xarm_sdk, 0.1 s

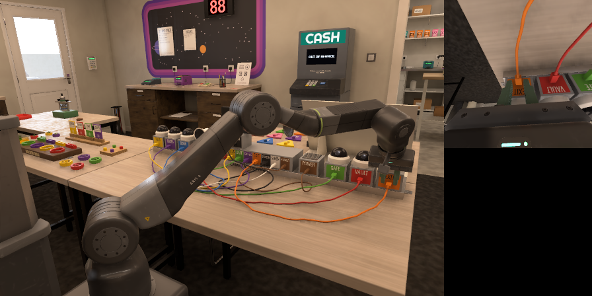R 685 -516 74, 50 -1 -87, 1 100 -1, 23. Base. Camera -304 -561 453, 80 53 -29, 55 -84 -3
arm.set_servo_cartesian([685.0, -515.6, 73.8, -179.4, 30.1, 179.9])
arm.set_gripper_position(176)
base.move(0.0, 0.0, 0.0)

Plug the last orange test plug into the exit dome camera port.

arm.set_servo_cartesian([659.5, -515.0, 107.5, -179.4, 30.1, 179.9])
arm.set_gripper_position(462)
base.move(0.1, 0.0, 0.0)
